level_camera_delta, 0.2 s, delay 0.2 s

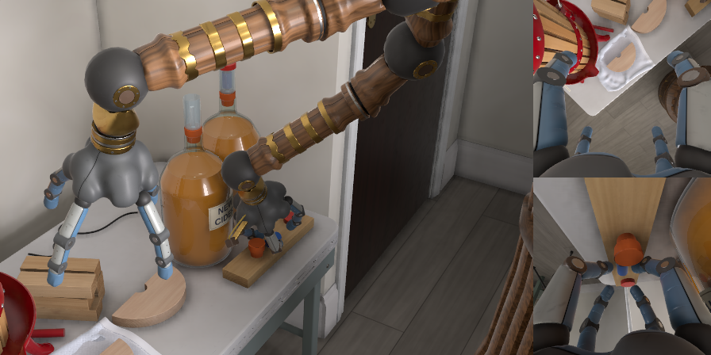R 25 1015 1424, 25 85 47, -20 -43 88, 52, tips 0 -36 179, 36 0 179, 0 36 179, -36 0 179. L -239 667 922, -18 97 16, 50 -5 86, 195, tips 0 110 179, 110 0 179, 0 -110 179, -110 0 179. Camera 1084, 0 52 85, 100 -1 0

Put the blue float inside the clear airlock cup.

R499512501500500500500t500500500i500500500m500500500r500500500 L500500500
